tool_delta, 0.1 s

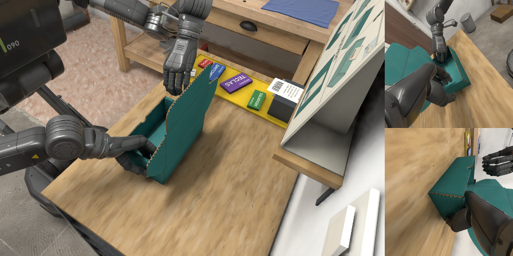R -78 584 329, 56 73 -39, 50 7 86, 4, tips 11 40 121, 20 59 124, 4 59 123, -12 58 122, -28 60 109. L -13 495 562, 8 100 -5, 41 1 91, 30, tips 15 -24 124, 21 -69 126, 4 -69 125, -12 -69 121, -27 -72 109. Base. Camera 611, 5 77 63, 100 -7 0

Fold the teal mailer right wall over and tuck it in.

R504503511501502499496t507523489i500489496m500497499r500497499l500500500 L496502504500501500501t500501500m500500500r500501500l500501500 B536520501
